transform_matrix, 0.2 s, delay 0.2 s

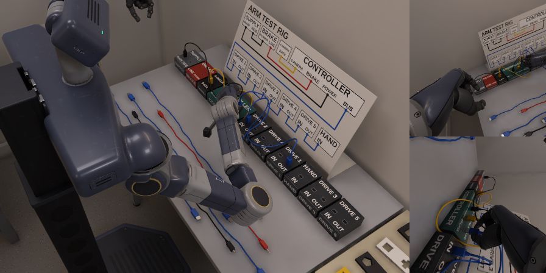R 552 71 88, 74 4 -67, 1 100 7, 2, tips 15 34 124, 17 59 125, 6 45 62, -10 42 56, -22 42 51. L 380 417 313, 0 -34 -94, -100 0 0, 14, tips 15 -26 124, 15 -68 125, 7 -43 74, -10 -40 66, -21 -39 59. Base. Camera -115 -774 1117, 35 57 -74, 85 -53 0
right matrix: -0.671 0.007 0.741 0.552 0.058 0.997 0.043 0.071 -0.739 0.072 -0.670 0.088; gripper: 0.002; thumb: 0.015 0.034 0.124; index: 0.017 0.059 0.125; middle: 0.006 0.045 0.062; ring: -0.010 0.042 0.056; little: -0.022 0.042 0.051
left matrix: 0.001 -1.000 0.004 0.380 -0.941 -0.003 -0.338 0.417 0.338 -0.004 -0.941 0.313; gripper: 0.014; thumb: 0.015 -0.026 0.124; index: 0.015 -0.068 0.125; middle: 0.007 -0.043 0.074; ring: -0.010 -0.040 0.066; little: -0.021 -0.039 0.059
base: 0.000 0.000 0.000

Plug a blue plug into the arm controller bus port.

right matrix: -0.670 0.011 0.742 0.554 0.062 0.997 0.041 0.071 -0.740 0.074 -0.669 0.084; gripper: 0.000; thumb: 0.019 0.063 0.111; index: 0.021 0.031 0.111; ring: -0.011 0.042 0.057
left matrix: 0.001 -1.000 0.004 0.380 -0.941 -0.003 -0.338 0.417 0.338 -0.004 -0.941 0.312; little: -0.021 -0.039 0.060
